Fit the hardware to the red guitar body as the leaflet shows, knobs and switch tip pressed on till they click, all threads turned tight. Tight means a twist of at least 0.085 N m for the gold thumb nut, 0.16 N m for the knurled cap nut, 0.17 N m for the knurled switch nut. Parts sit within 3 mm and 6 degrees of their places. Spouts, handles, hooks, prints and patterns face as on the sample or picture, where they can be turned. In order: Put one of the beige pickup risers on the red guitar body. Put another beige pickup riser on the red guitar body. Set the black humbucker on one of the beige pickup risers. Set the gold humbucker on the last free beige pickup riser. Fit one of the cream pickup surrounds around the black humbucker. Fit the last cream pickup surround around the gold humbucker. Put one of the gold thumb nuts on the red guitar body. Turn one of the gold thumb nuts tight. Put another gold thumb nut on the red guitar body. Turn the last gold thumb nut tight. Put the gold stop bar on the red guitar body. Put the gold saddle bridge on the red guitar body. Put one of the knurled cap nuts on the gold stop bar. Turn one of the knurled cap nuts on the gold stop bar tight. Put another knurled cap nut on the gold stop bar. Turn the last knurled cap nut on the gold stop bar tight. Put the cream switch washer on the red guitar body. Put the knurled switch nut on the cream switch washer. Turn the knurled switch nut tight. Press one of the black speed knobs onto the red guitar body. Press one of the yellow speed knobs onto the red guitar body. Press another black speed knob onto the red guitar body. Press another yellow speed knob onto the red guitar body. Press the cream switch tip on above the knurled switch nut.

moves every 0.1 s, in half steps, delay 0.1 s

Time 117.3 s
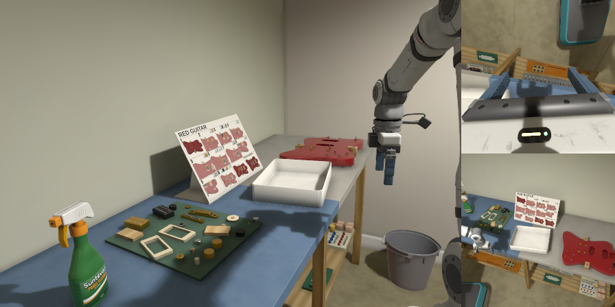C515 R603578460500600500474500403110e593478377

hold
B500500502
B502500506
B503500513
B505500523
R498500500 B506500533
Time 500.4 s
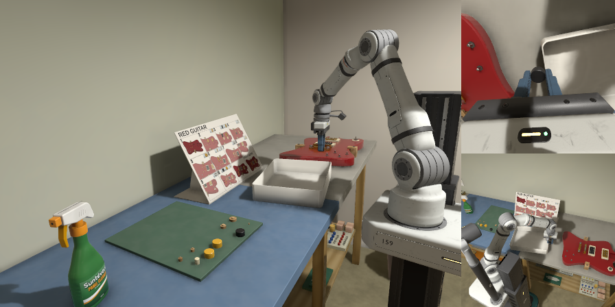C515 R600593598499600500452500412027e618488517

B456504496
B460504498
B464504501
B469505504
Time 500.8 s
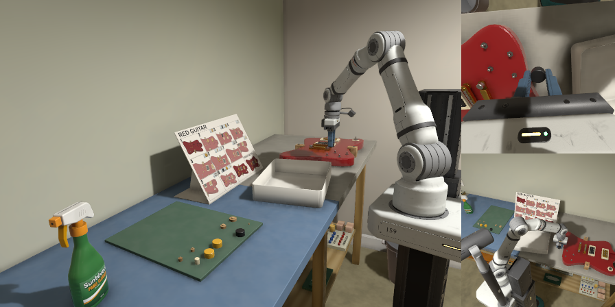C515 R615593613499600500449500414027e631488532

B475505505
B482505506
B489506507
B495506507
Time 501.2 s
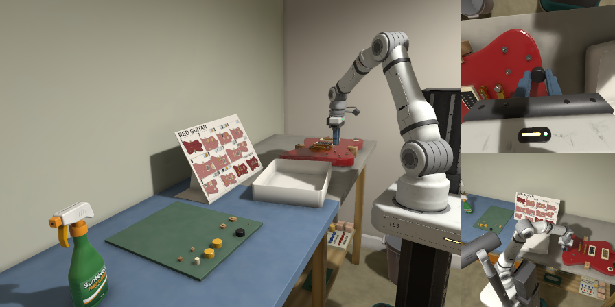C515 R622593620499600500448500415027e638488540

hold
hold
hold
hold
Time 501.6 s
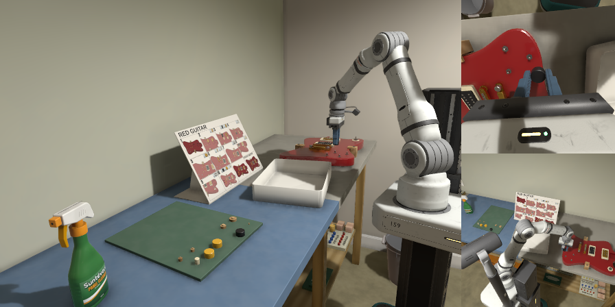C515 R622593620500600500449500414027e639488541

R502502500 B500500500
R512510505
R523520510
R529530514500498500500
R527532512
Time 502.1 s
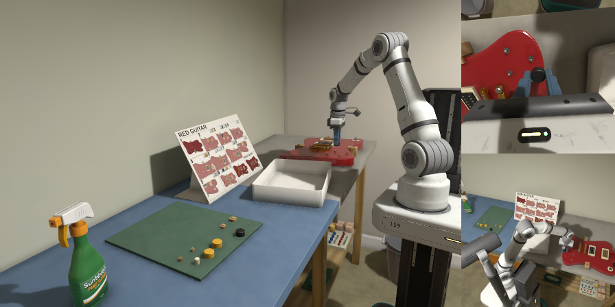C515 R624595621499600500449500414027e640488542

R515520507
hold
R500500500
hold
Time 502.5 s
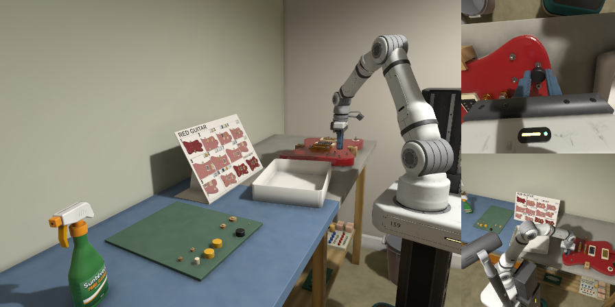C515 R628599623499600500449500414027e641490545

R500502500
R500508500
R498518500
R498528500
R500532500
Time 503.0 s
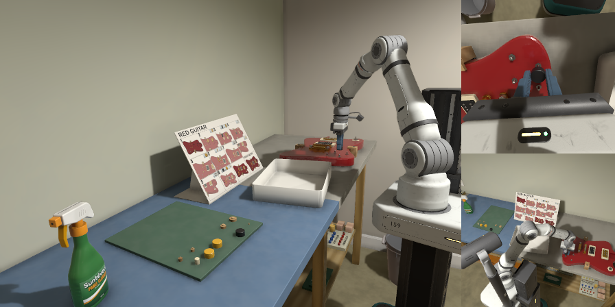C515 R628601623500600500449500414027e641491546

R500528498
R500522500
R500512500
hold
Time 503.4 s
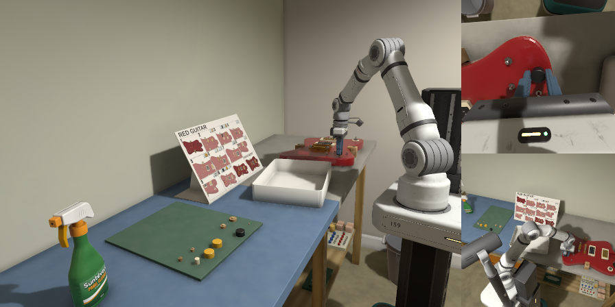C515 R628607622500600500449500414027e640492549

hold
hold
R498504500
R500510500
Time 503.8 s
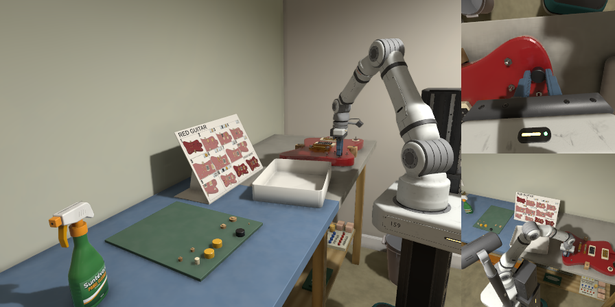C515 R628608623500600500449500414027e640493549

R500516500
R500516500
R500520500
R500524500
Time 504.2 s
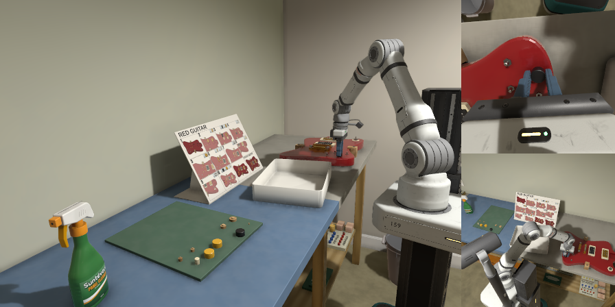C515 R628609623499600501449500414027e640493550

R500526500
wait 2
R500530500
R500534500
hold
R500534500498500498500
R498532500
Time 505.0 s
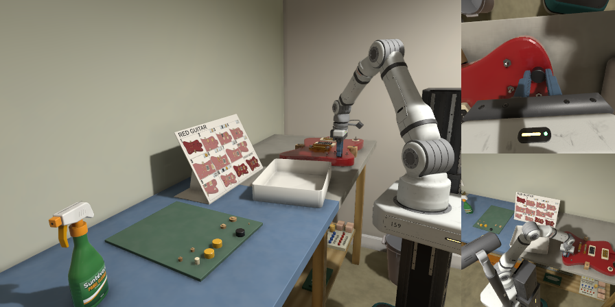C515 R628609622499600500449500414027e640493550

hold
R498530500
R498520500
R498508500
R498502500
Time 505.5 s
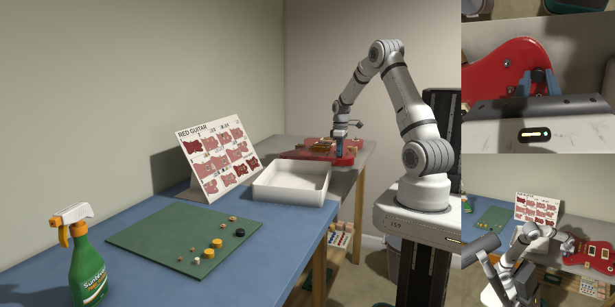C515 R628609622500600500449500414027e640493550

R498498500
hold
hold
R500500500
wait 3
R500500500500500500510
R500500500500500500508
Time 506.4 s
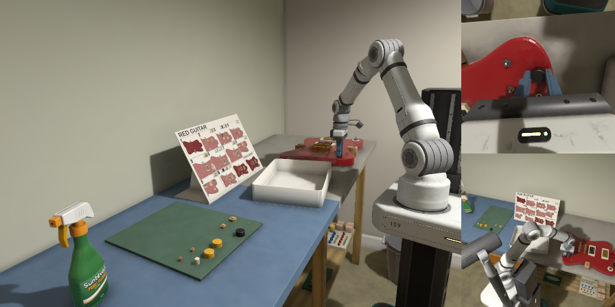C515 R628609622500600500450500414027e640493550

hold
hold
hold
hold
R498480498
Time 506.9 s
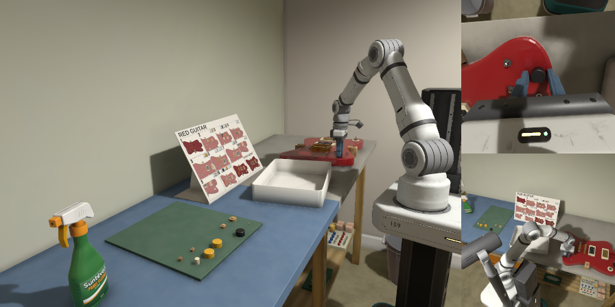C515 R628609623500600500450500414035e640493550

R493460492
R474448470
R454452443
R434458421
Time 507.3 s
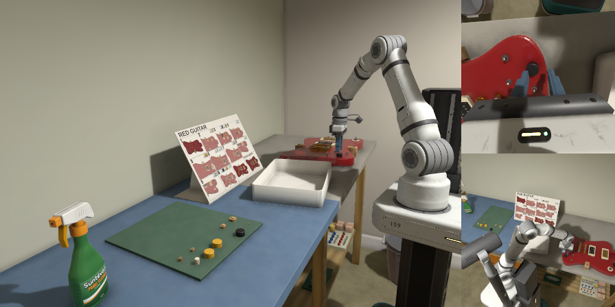C515 R624601619500600500450500414035e640490545

R425464407
R419470402
R417476400
R414480398
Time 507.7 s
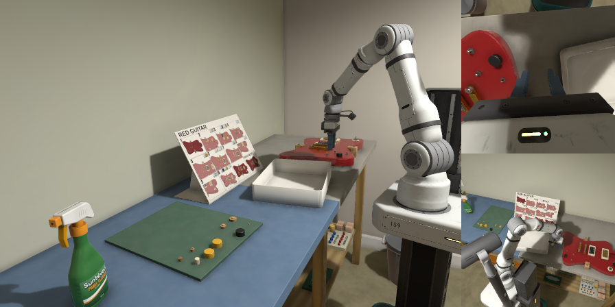C515 R609594600500600500450500414035e636483530

R414482398
R414484398
R414486398
R414486398
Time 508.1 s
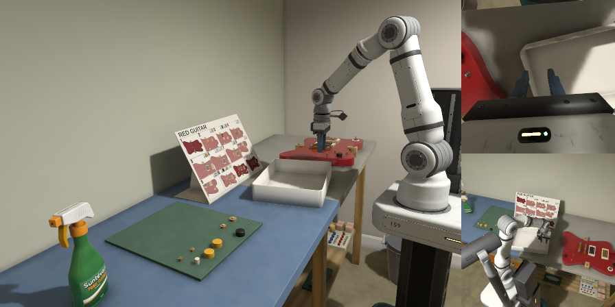C515 R592591580500600501450501414035e634478517

R414488396
R414488398
R414490398
R414492398
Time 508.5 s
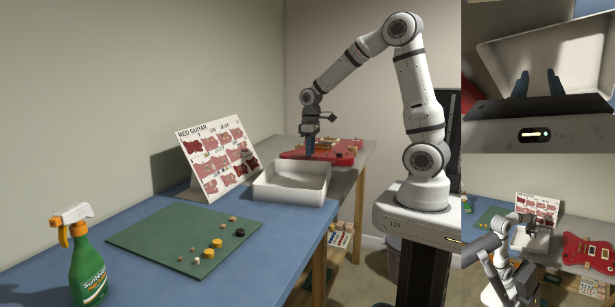C515 R574588559500600501450501414035e632477508

R414496396
R412498396
R412502396
R412506396498502500500
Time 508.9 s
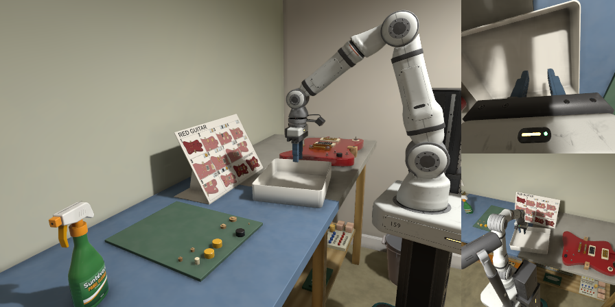C515 R557587538500600501450501414035e627477503

R412510398
R412512398
R412514398
R414518396
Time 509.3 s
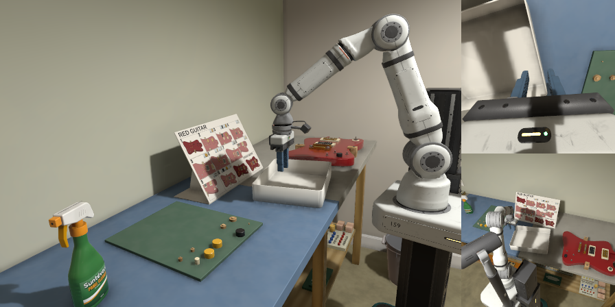C515 R539589518501600500449501414035e617479500

R414520398
R412522398
R412524398
R412526398
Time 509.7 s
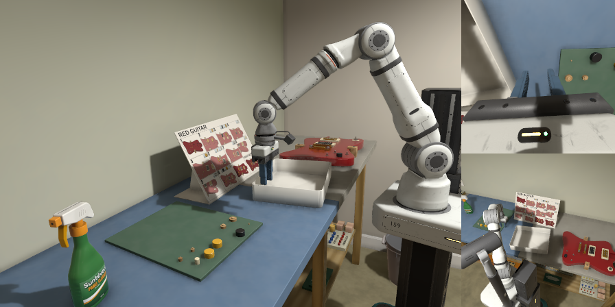C515 R522593497501600500449501414035e604485494

R414526398
R414528398
R415530400
R415532400
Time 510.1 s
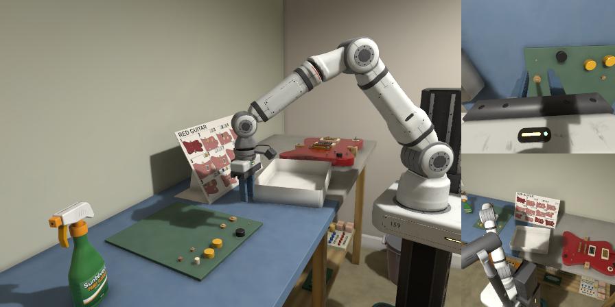C515 R505598477501600500449501414035e589495485

R417534402
R425536411
R436536424
R454534445
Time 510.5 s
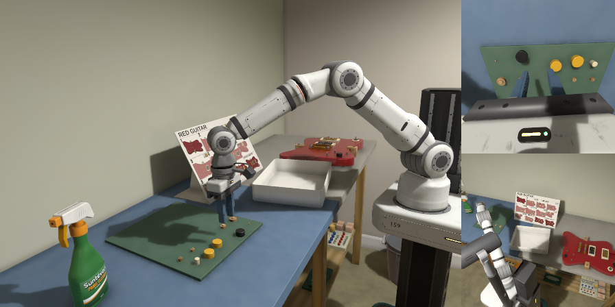C515 R489605458501600500449501414035e575509476

R469530464
R485518483
hold
hold
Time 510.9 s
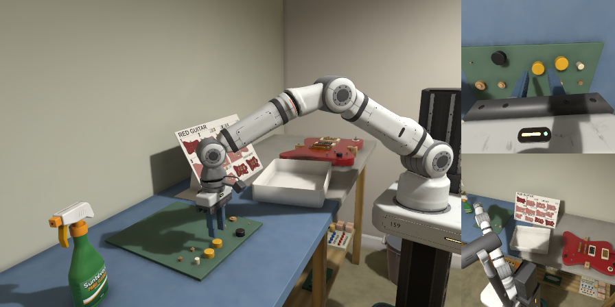C515 R483610451501600500449500414035e569519471

hold
hold
R498512502
R498522502
R498536502
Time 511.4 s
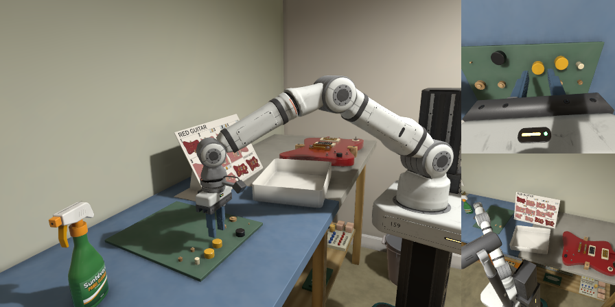C515 R483610451500600500449500414035e568519471

R498538500
R500534500
R500524500
R500512500
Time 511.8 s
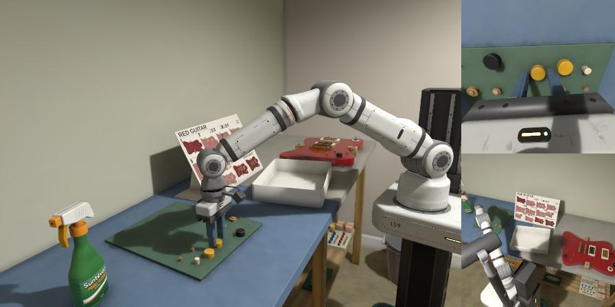C515 R483618452500600500449500414035e566522471

hold
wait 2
R500500500500500500483
hold
hold
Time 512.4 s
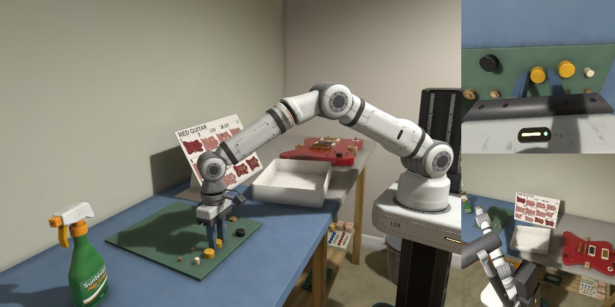C515 R483619452500600500449500414035e566523471

hold
hold
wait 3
R502480500
R504458504
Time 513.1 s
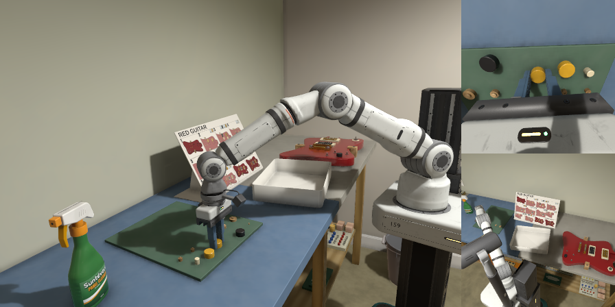C515 R483619452500600500449500414026e566523471

R520438523
R537436545500502500500
R559436570
R574444585
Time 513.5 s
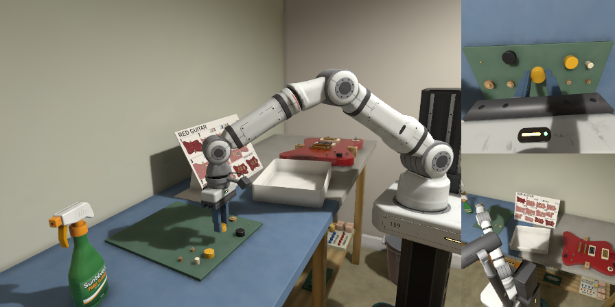C515 R488608457500600500448500414026e571515473

R583454596
R583460598502502500500
R585464600
R587466600
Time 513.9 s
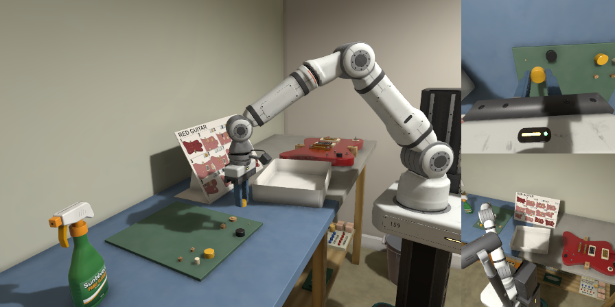C515 R505598476499600500447500415026e585498483

R587468600500502498500
R585470600
R585472600
R588474602
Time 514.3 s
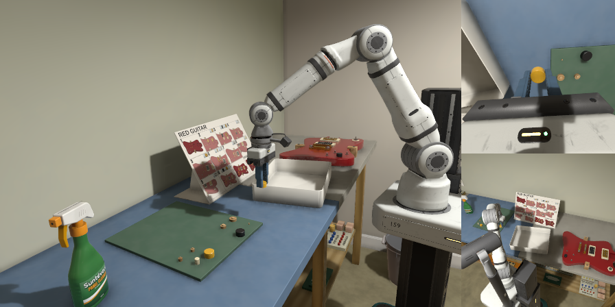C515 R523592497499600500447499415026e601486492

R588474602502502498500
R586476602
R586478602
R588482604500502500500
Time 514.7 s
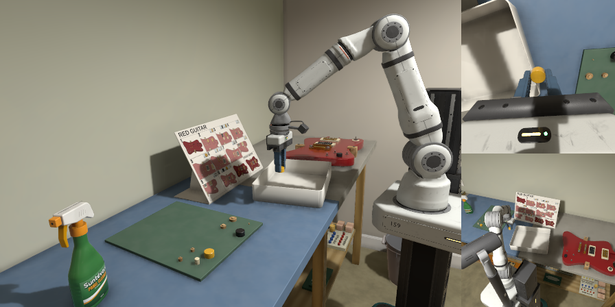C515 R540587517500600500446500416026e616480498

R588484604
R588488604
R586492604502502498500
R588496606
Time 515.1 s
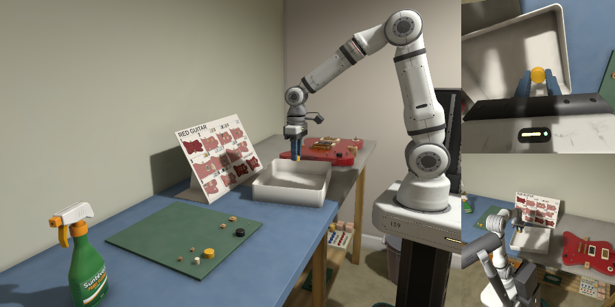C515 R559584538499600499445499416026e628476501

R588500606
R588502606
R588506604
R588510606502502498500
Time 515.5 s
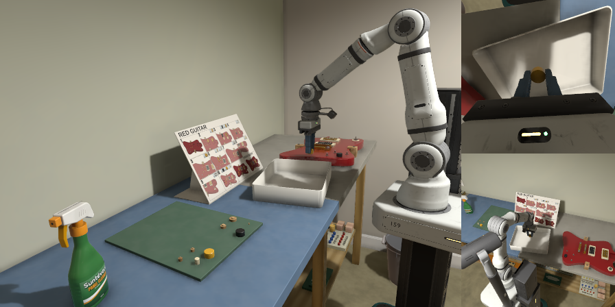C515 R577584558499600499444499417026e634476504

R588512606
R588512606
R588512606
R588514606502502500500
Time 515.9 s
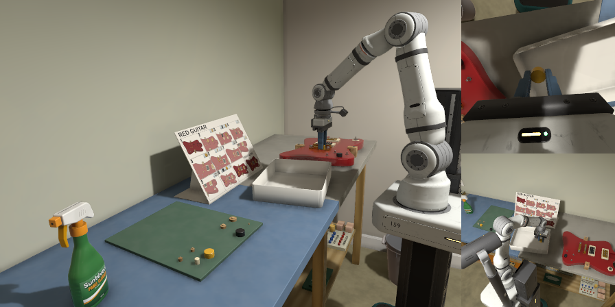C515 R595586579500600499444499417026e636477512

R588516606
R588516606
R588516608502502498500
R588520606
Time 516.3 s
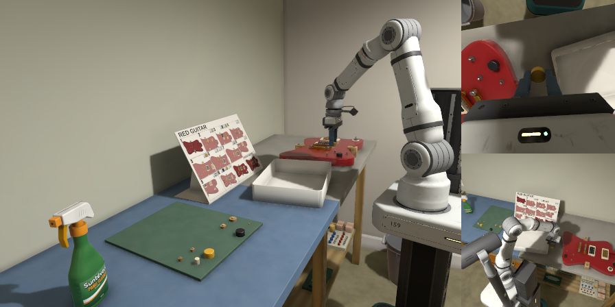C515 R613589599499600500443499418026e638480523

R588522606
R586524604
R579526597500502500500
R568528583
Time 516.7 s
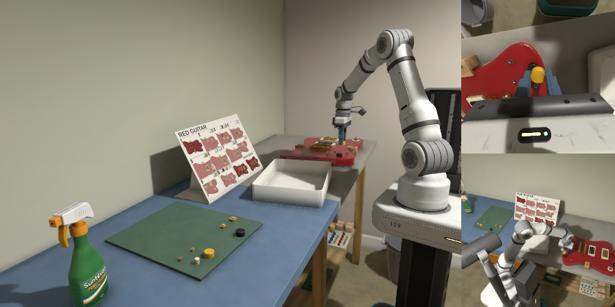C515 R631594620500600500442500419026e642486539

R550530561
R531528540502500498500
R513518519
R505506508
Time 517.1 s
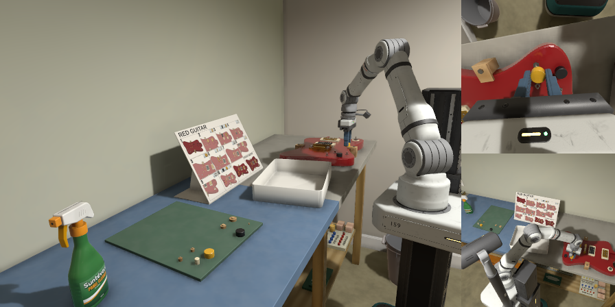C515 R640599631500600500441500419026e645493550

hold
hold
R498510500
R498518500
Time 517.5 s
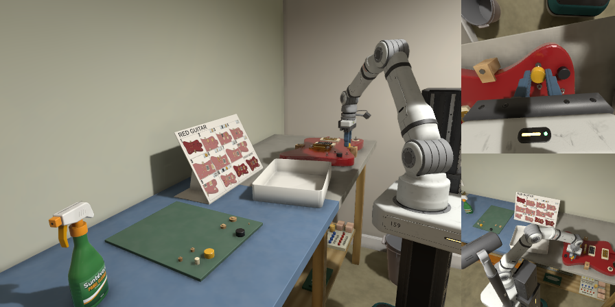C515 R640600631500600500441500419026e646494551

R500528500
R500532502
R500530500
R500522500
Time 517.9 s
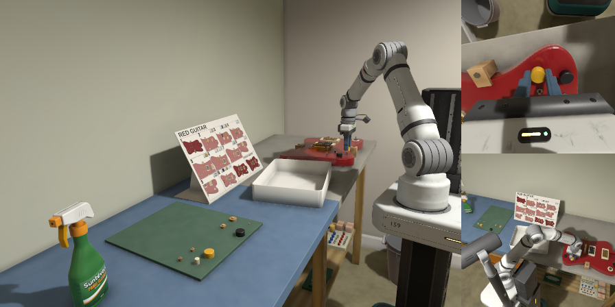C515 R640606631500600500441500419026e645495553

R500510498
R500506500
hold
R500500500
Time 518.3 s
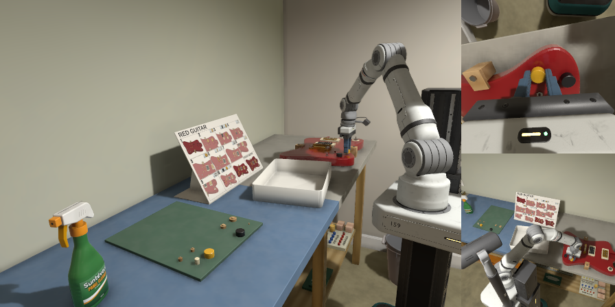C515 R640608631500600500441500419026e645496554

hold
R500504500
R500510500
R500514500
R500514500
